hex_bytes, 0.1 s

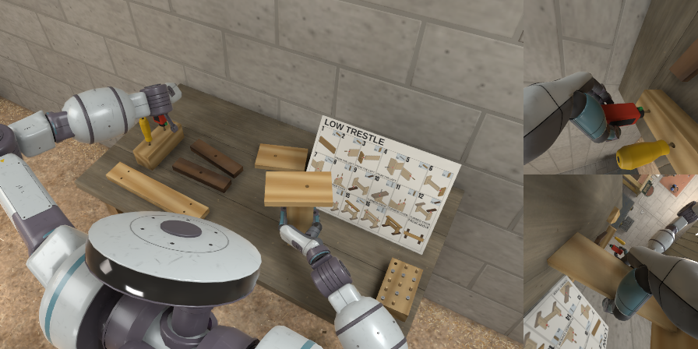R 70 1095 784, 23 1 97, -97 2 23, 24, tips 21 28 150, 29 80 151, 6 66 152. L -406 1034 1189, -60 71 37, -53 0 -85, 50, tips 22 -23 153, 30 -94 155, 6 -93 154. Base. Camera 1222, -3 77 64, 100 4 0

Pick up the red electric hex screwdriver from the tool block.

800800800800800800EB2800800800800800800800800800800800800800800800A4F8027EB800800818800800818800800800800
